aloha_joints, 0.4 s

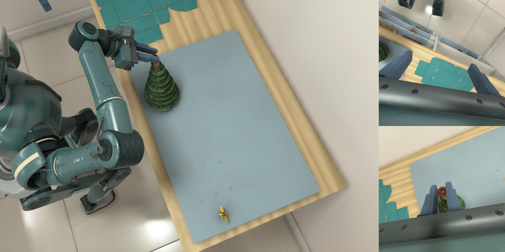R joints 137 30 -99 111 -96 99 98, 463 -137 298, 70 -30 -65, -40 -92 0, 17. L joints 160 46 -110 102 -36 111 -121, 288 209 345, 0 0 -100, 0 100 0, 110. Torso joints 260. Base. Camera 259 -613 1116, 19 27 -94, 82 -58 0
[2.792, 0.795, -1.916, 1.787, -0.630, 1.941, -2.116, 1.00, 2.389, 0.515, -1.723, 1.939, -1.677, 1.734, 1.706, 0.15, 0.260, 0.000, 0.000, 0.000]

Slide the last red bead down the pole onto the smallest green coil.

[2.792, 0.795, -1.916, 1.787, -0.630, 1.941, -2.116, 1.00, 2.377, 0.520, -1.730, 1.960, -1.689, 1.728, 1.726, 0.00, 0.260, 0.000, 0.000, 0.000]
